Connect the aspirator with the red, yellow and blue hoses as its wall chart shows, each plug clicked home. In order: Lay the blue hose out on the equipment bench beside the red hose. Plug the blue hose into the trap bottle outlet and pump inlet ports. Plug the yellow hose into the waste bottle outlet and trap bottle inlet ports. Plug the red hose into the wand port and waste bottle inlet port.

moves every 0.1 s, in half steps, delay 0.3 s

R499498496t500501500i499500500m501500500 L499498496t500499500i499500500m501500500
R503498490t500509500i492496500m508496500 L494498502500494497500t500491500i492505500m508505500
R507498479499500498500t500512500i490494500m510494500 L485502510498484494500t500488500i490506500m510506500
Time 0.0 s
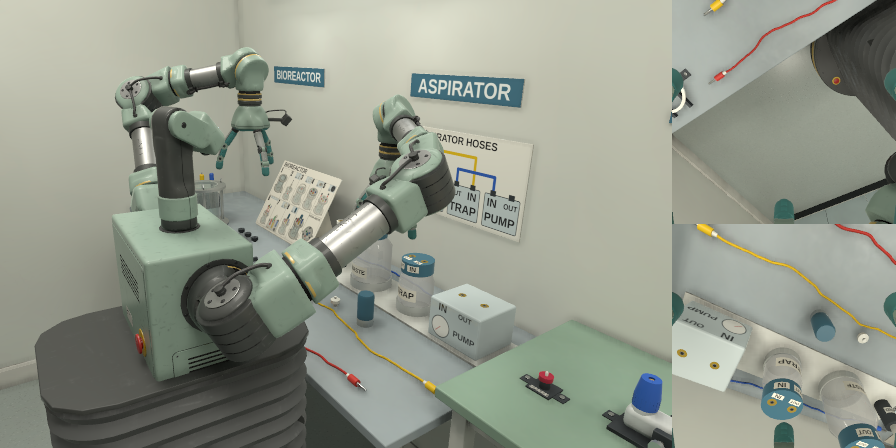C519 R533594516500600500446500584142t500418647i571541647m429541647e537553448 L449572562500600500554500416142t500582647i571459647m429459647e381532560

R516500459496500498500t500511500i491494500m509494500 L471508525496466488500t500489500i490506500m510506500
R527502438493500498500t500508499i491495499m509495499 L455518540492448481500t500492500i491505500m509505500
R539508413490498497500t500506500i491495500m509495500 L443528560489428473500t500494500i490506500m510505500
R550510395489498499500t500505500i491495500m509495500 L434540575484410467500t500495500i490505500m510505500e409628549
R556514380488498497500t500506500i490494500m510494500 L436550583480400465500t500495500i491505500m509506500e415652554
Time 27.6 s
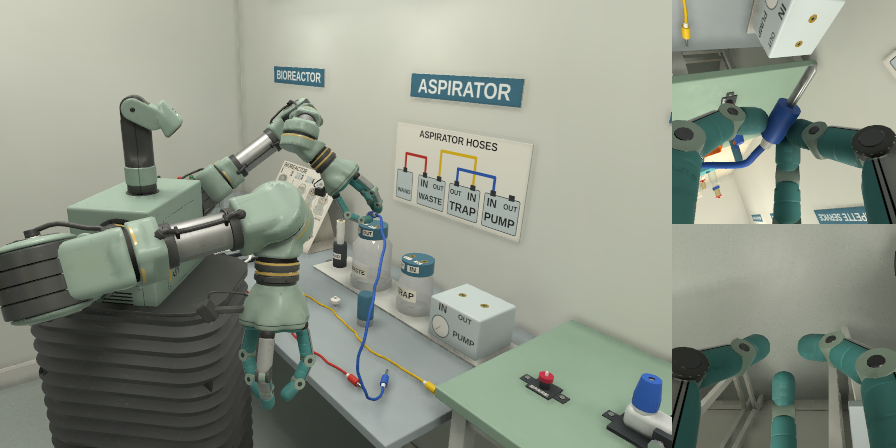C519 R482613389497597474512526596025t500480647i518510647m482510647e419566376 L525588520573567492517493598010t500511643i521491645m494500644e477545595

B503489540
B503486552
B504484561
B505482570
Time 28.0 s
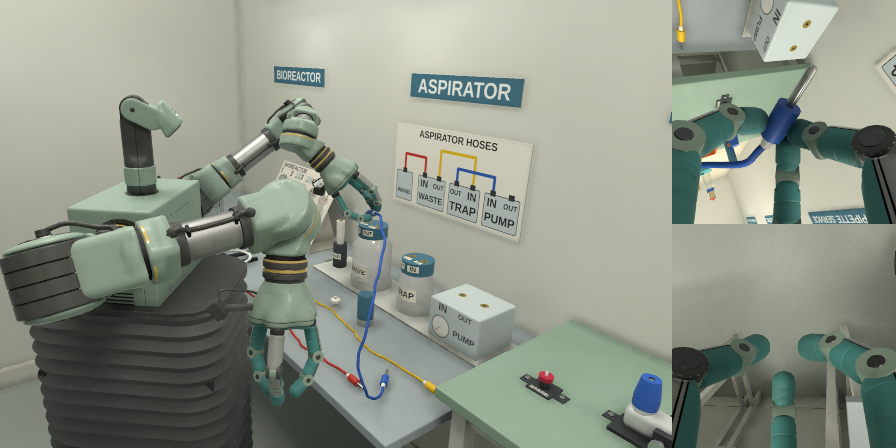C519 R488613392498597474507526596025t500480647i518510647m482510647e429566375 L525588525574567496511494599010t500511643i521491645m494500644e471545597

B505480576
B505479581
B506478583
B506478583
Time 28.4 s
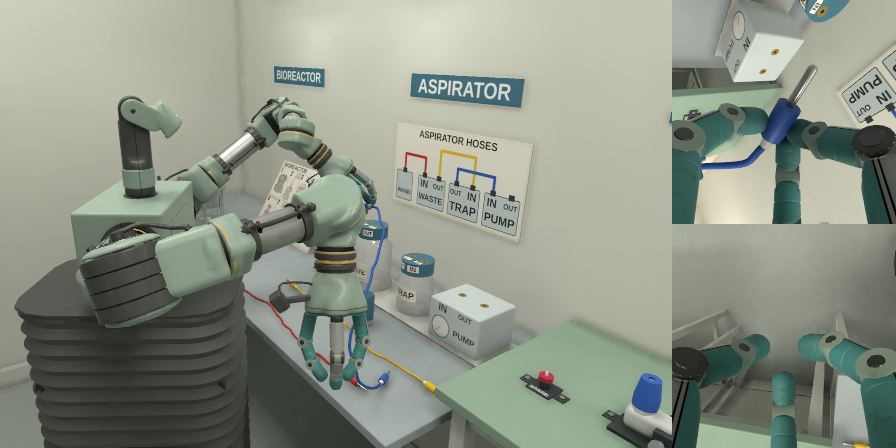C519 R509613404503597474490526596025t500480647i518510647m482510647e455566378 L522588541573567509494493600010t500511643i521491645m494500644e455545604

B506479581
B506480576
B505482570
B504484562
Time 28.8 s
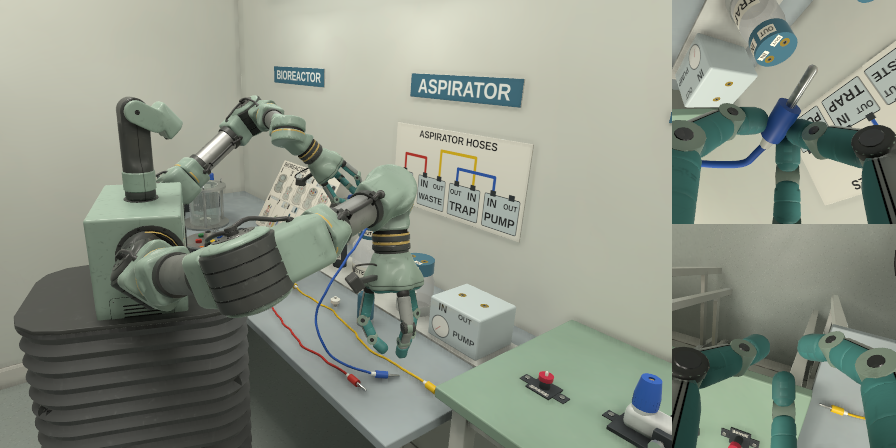C519 R533613425509597476468526591025t500480647i518510647m482510647e486566387 L513588561569567525471493596010t500511643i521491645m494500644e434545607

B503487552
B503489540
B501492528
L497498500 B501496515
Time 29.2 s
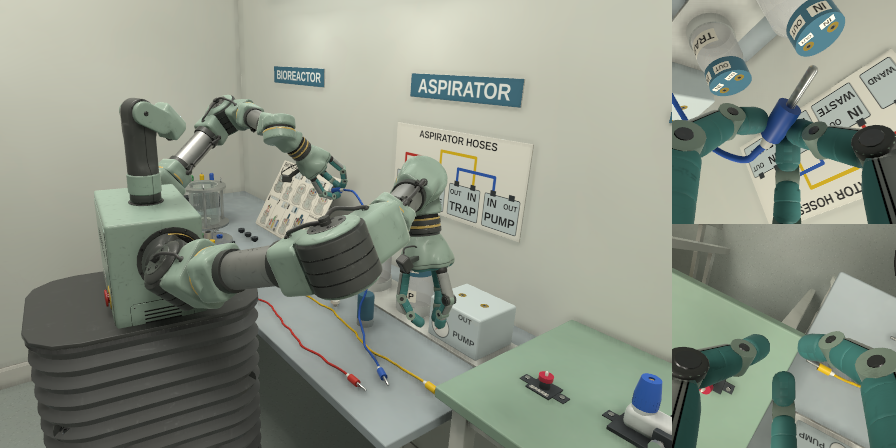C519 R548613446513597478451526583025t500480647i518510647m482510647e508566399 L503588577563567538454493588010t500511643i521491645m494500644e418545607

hold
hold
hold
hold
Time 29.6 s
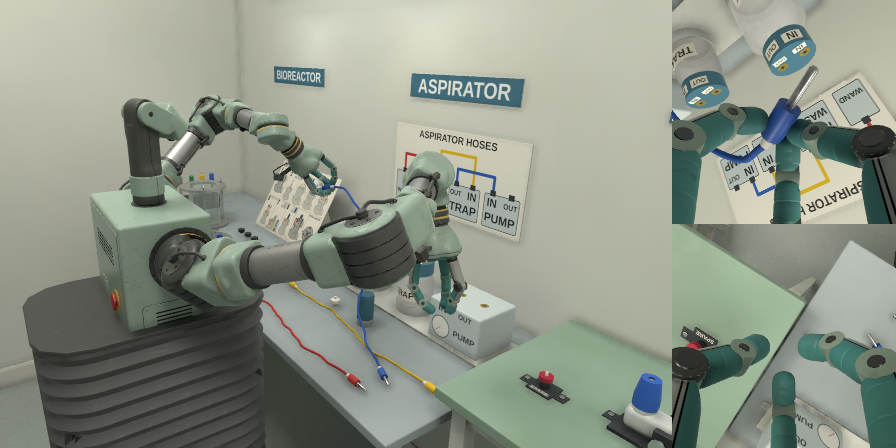C519 R553613454515597479446526580025t500480647i518510647m482510647e514566404 L499588582560567543447493585010t500511643i521491645m494500644e413545606

hold
L488506497498504504500
L475516497497510510500
L452534494495518522500
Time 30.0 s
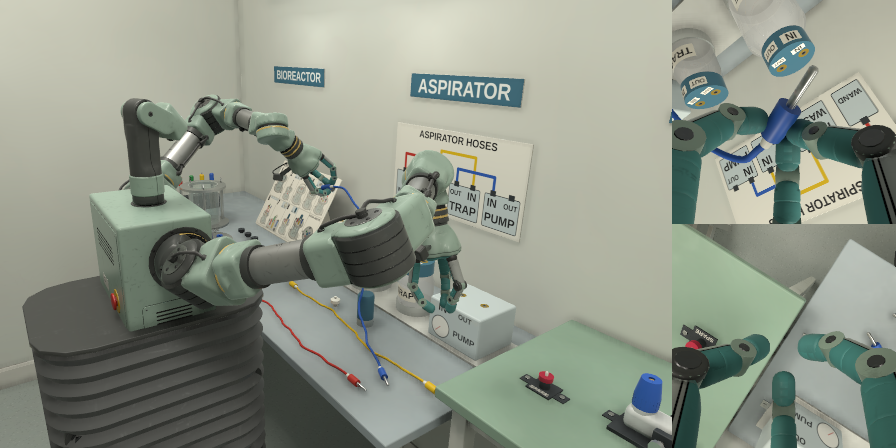C519 R552613455515597479446526580025t500480647i518510647m482510647e514566404 L499588582560567543448493585010t500511643i521491645m494500644e413545606

L434550491492528532500
L414568484488536543500
L401582481486542550500
L396592485485544552500
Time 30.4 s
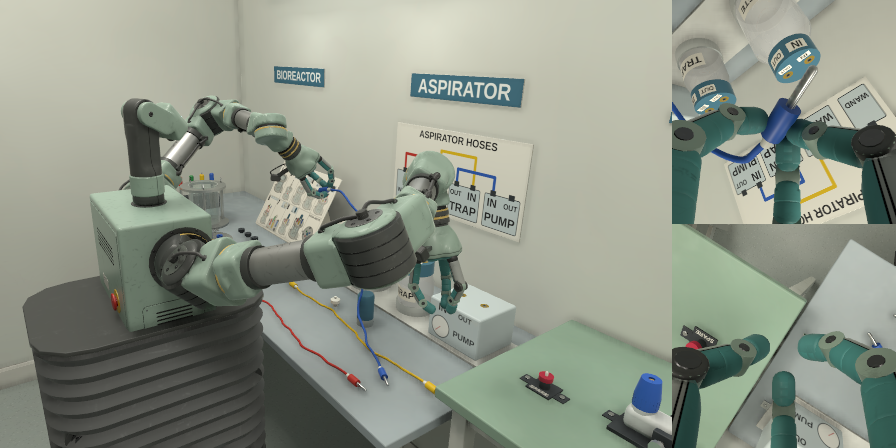C519 R552613454515597479446526580025t500480647i518510647m482510647e514566404 L495591581558572538453491588010t500511643i521491645m494500644e410548609

L400596492485542552500
L409602508484532548500
L419606523485522545500
L432612543485512540500e473562534
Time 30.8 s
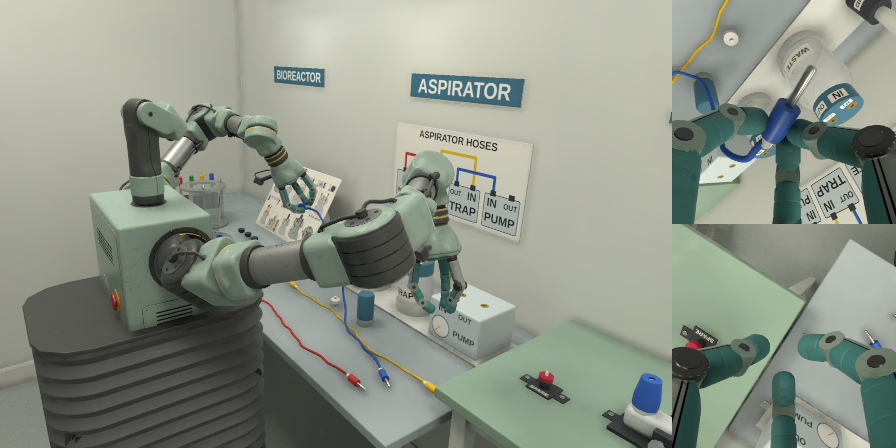C519 R552613455515597479446526580025t500480647i518510647m482510647e514566404 L479606578543588520478489597010t500511643i521490645m494500644e403555616

L443616557487504536500e472564532
L449618568488498533500e472564529
L450618572489496529500
L453618576491496525500
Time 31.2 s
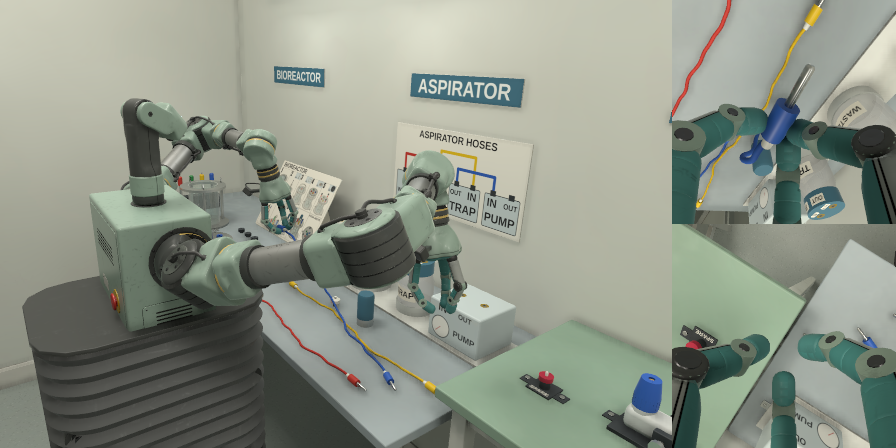C519 R552613455515597479446526580025t500480647i518510647m482510647e514566404 L466624581521597508493494600010t500511643i520490645m494500644e398565622

L451616577492498519500
L452614578496498514500
L455608579i486507494m513503493
L459600571500498503500
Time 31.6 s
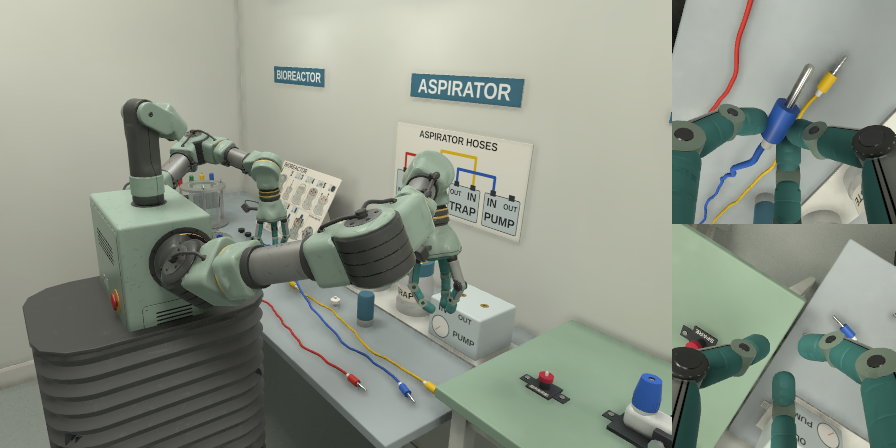C519 R552613455515597479446526580025t500480647i518510647m482510647e514566404 L458644593505600502492499600010t500511643i520490645m494500644e393576626

L466592560
L473578544
L481562530
L486542518
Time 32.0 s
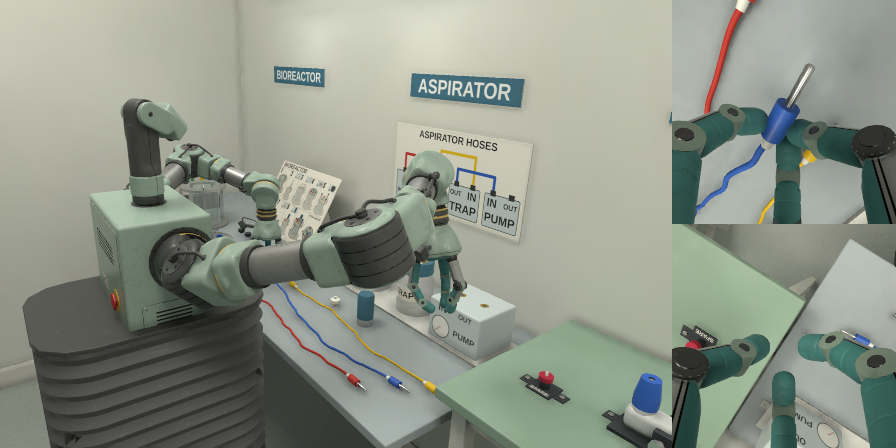C519 R552613455515597479446526580025t500480647i518510647m482510647e514566404 L450662605500600500491500600010t500511643i520490645m494500644e385587629

L492528509e503508500
L495514504e507502499
hold
hold
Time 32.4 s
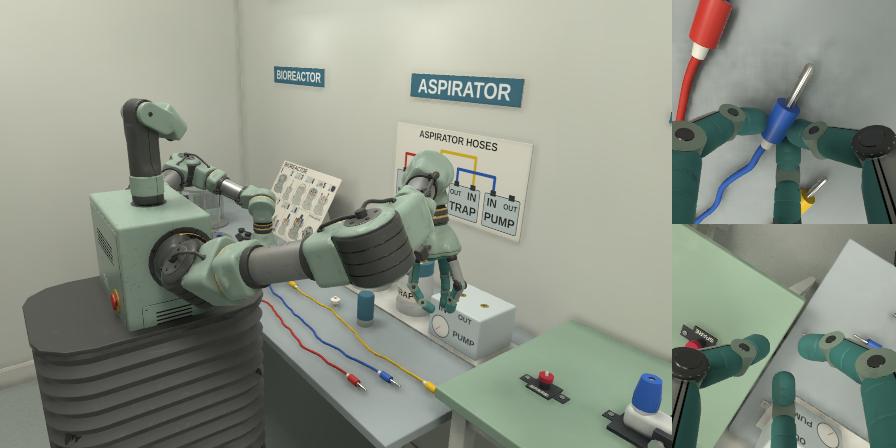C519 R552613455515597479446526580025t500480647i518510647m482510647e514566404 L447672611500600500490500600010t500511643i520490645m494500644e383591630

Lm513502492
hold
Li487508493
Lm512502493
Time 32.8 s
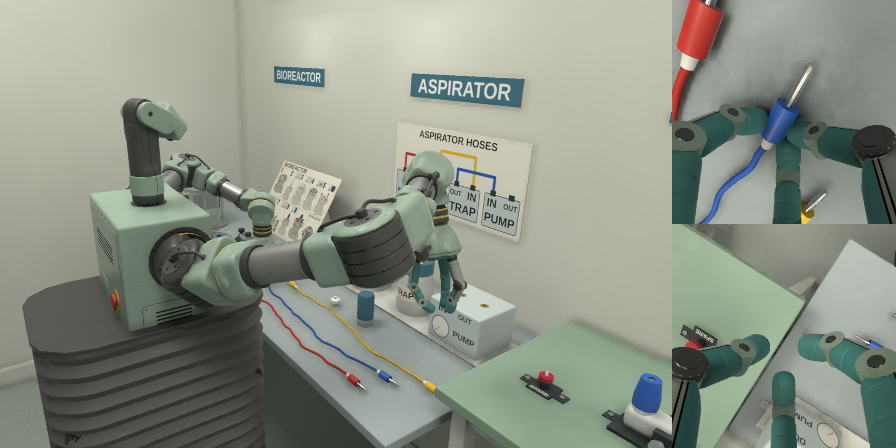C519 R552613455515597479446526580025t500480647i518510647m482510647e514566404 L447674611500600500490500600010t500511643i520490645m494500644e383591630

hold
L498498501
L497498502
hold
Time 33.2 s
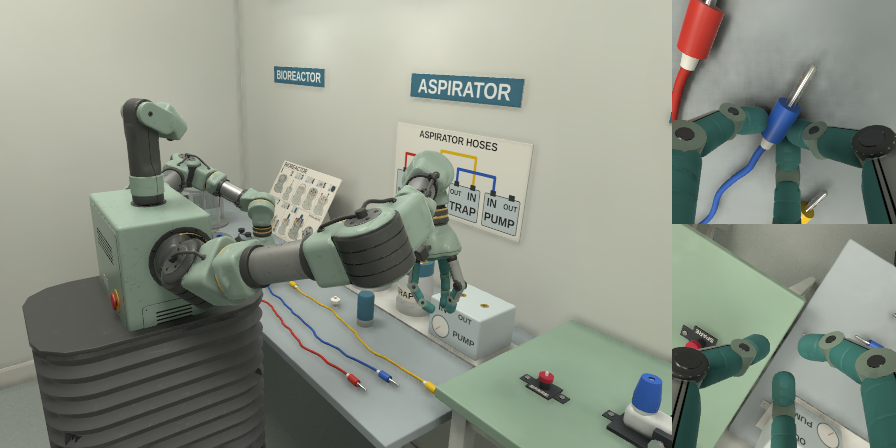C519 R552613455515597479446526580025t500480647i518510647m482510647e514566404 L447674611500600500490500600010t500511643i521491645m494500644e383591630

hold
hold
hold
R492504509499500498500 Lt500498499i493503497m506501497
R485514520495500497500 Lt500501500i499500500m501500500
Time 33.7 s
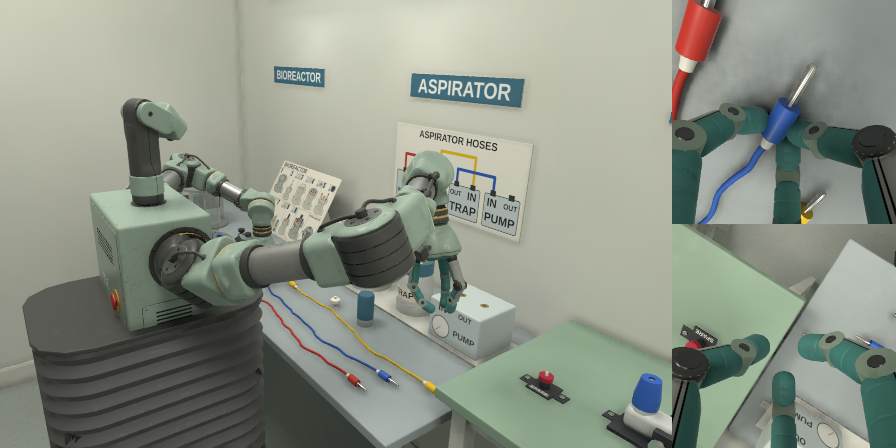C519 R552613455515597479446526580025t500480647i518510647m482510647e514566404 L447674611500600500490500600010t500511643i521491645m494500644e383591630

R471532538489500493500 Lt500502500i501499500m499499500
R461546554484500490500 L499496498t500503500i502499500m498499500
R447562572482500486500 L499490498t500503500i503499500m497498500
R440572585478500485500 L499482498
R433580593476498483500 L499470498501500502500t500503501i501499500m495496501
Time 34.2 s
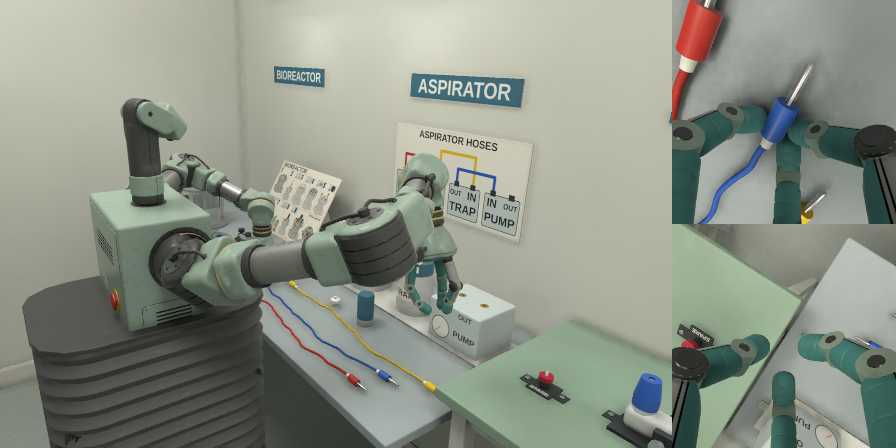C519 R550616458517595475446530579025t500480647i518510647m482510647e517566408 L447674611500600500490500600014t500513643i522490646m492500644e383591630

R433584596475498484500 L500458497505498503500t500505502i498499500m491492501
R430584596474500483500 L504448489515492506500t500506503i497500501m491492502
R432584594475500481500 L508442478527482509500i496501501
R435584589475500481500 L514446466542472515500t500503501m497497501
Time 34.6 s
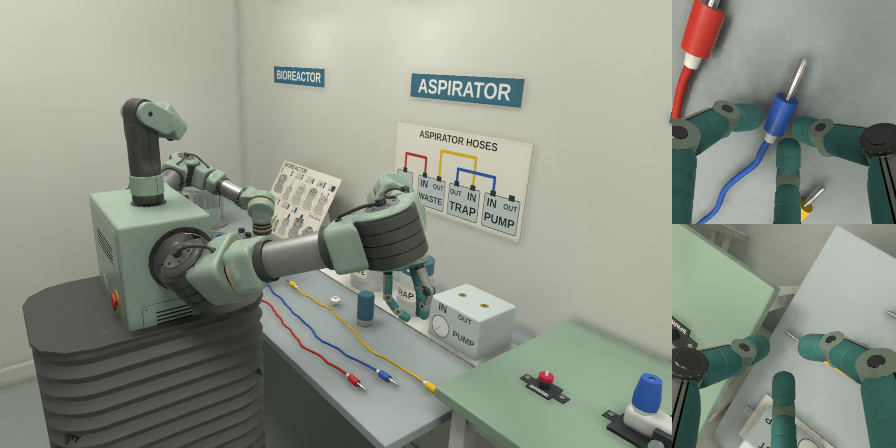C519 R541628472525589463449545574025t500480647i518510647m482510647e525567427 L447671611500600500490500600021t500516644i524489646m488497645e383589629

R440584583478500485500 L519454457556464520500t500502501i498500500m498498501
R450584570480500488500 L524470450567458524500
R459584558484500490500 L528484445574454526500
R470578539488498491500 L528500445570456524500
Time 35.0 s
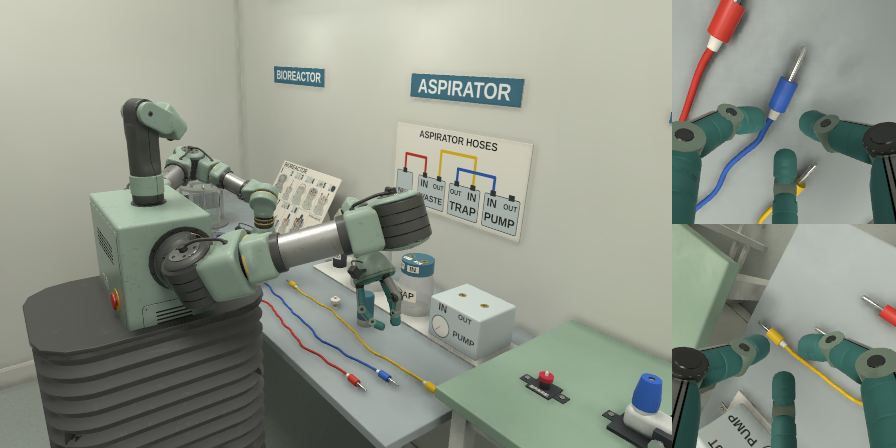C519 R530642487534580450455560566025t500480647i518510647m482510647e529572456 L448663609493599516481483597028t500522646i521489647m481490646e395581627

R480568526492498493500e490548571 L526508449563460522500
R487550516e491534547 L519512460548470516500
R492534509498500497500e493518531 L511510471533478512500
R494516505 L505506483518488506500
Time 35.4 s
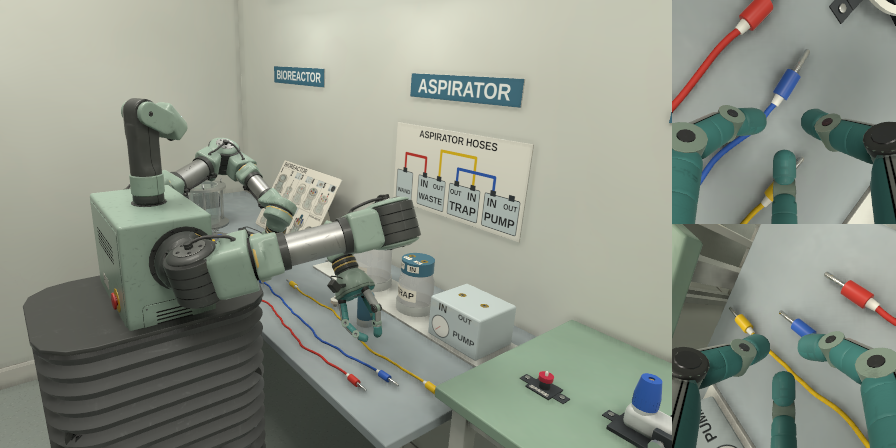C519 R524655496539572443459569559025t500480647i518510647m482510647e528582474 L452660601472583548464445575030t500523647i520489647m480489647e428577614

hold
R497500500
hold
hold
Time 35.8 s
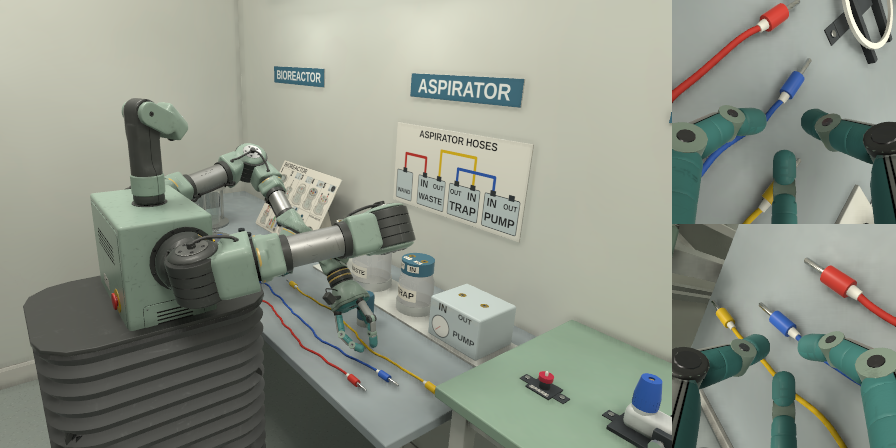C519 R523661498540570442460571558025t500480647i518510647m482510647e527584479 L454662597460571558460429559030t500523647i520489647m480489647e439580606

R504506492500498500500 L492504509500496500500t500497499i497502499m504502499
R509514485500496500500 L486512521500490500500t500491496i489506495m511506495
R517526476500494500500 L477526539500482500500t500496498i495502498m505502498
R522534470500492500500 L471534548500478500500t500492497i489506495m510506495
R525540467500492500500 L468540550500476500500t500502501i501499501m499500501
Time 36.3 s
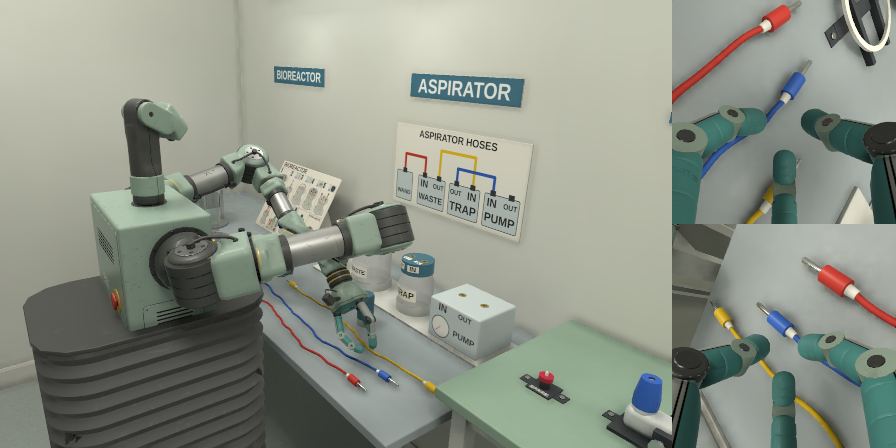C519 R523662498541571442460571558025t500480647i518510647m482510647e527585478 L454662598459571558460429558026t500521646i519490646m482490646e439581606

R524540469500492500500 L472538545500480500500t500505503i505497503m494497503
R517536476 L479534532500486497500t500506503
R510530484 L486528518
R504522492 L492522509i502499501
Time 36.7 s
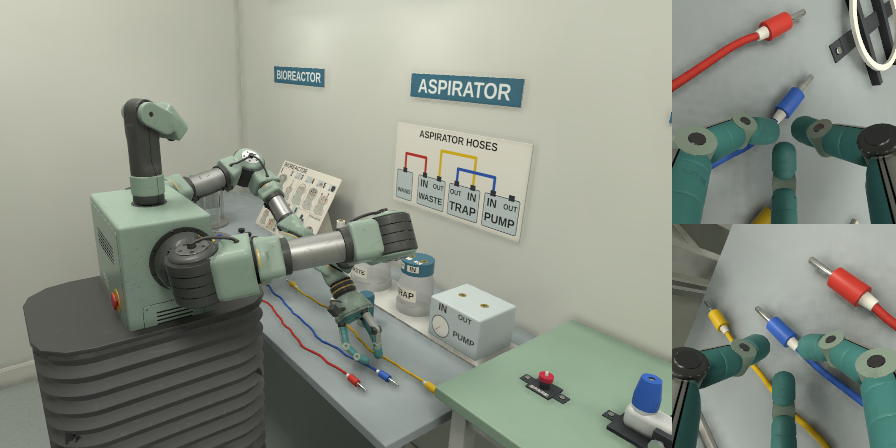C519 R527668493543571444457571556025t500480647i518510647m482510647e529589473 L450668605452570553453429553012t500516644i511493643m489494643e434586612

R501516494 L495516504500500500500
R500508497
Rm500502500 L497504500
Ri501503501m500504501 Li501497501m500498501
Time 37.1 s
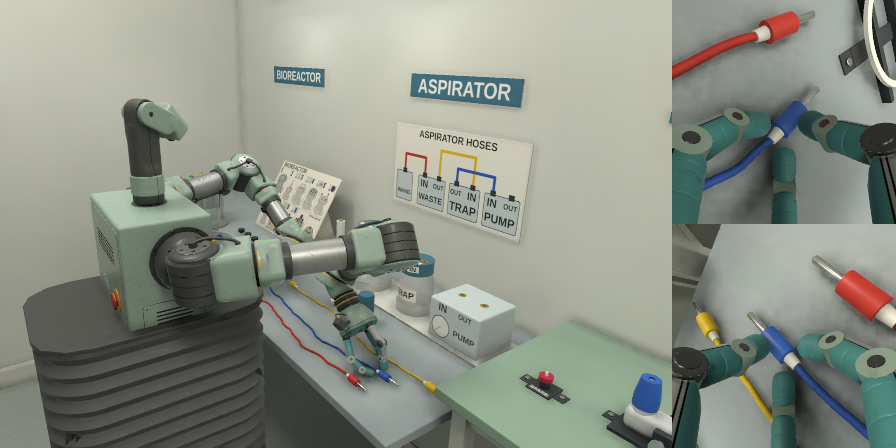C519 R529673491544571444456571555024t500480647i517509646m483509646e530592472 L447673608451571550450430550024t500520647i517490646m482490646e432589613

Ri501505501 Lm500497501
Rm499505501 Lm500496501
Ri501506502m498506502 Li502496502
Ri501507502 Li482509493m518508493
Rm498507502 Li481509492m519509492
Ri502508502
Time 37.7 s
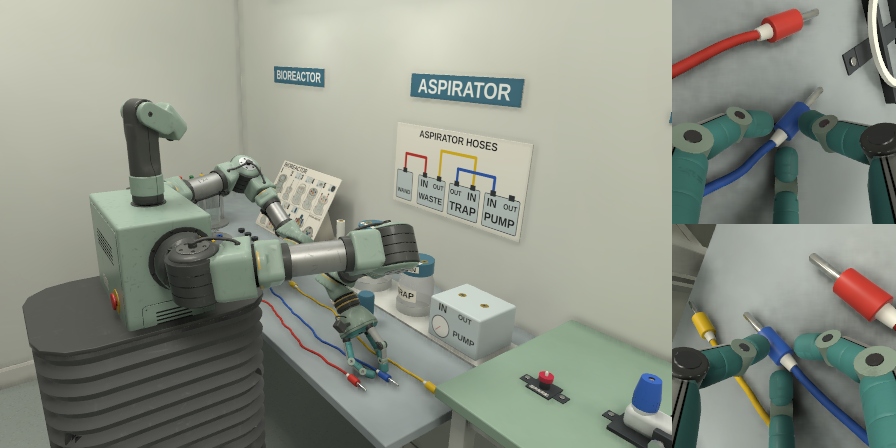C519 R529674491544571445456571555022t500480647i517507646m483507645e530592472 L447673608451571550450430551022t500520647i517492646m483492646e432589613

Ri502509502m498508503 Li488503494m512503494
Li488501495m512501495
Ri502510502m497509503 Li488500495m512500495
hold
